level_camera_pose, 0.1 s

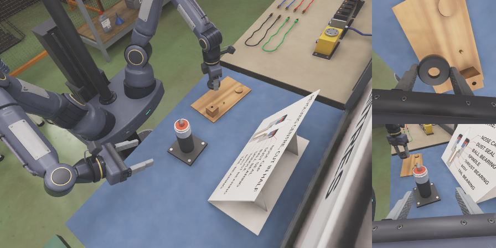R -216 589 348, 71 45 54, 61 0 -80, 80. L 22 744 777, 1 100 0, 25 0 -97, 59. Base. Camera 832, -11 79 60, 99 14 0
R446647337571545554561500420080 L506686444501600500525500403059 B500500500

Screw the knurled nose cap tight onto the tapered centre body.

R450653343567542561567500426080 L503682438501600500536500407048
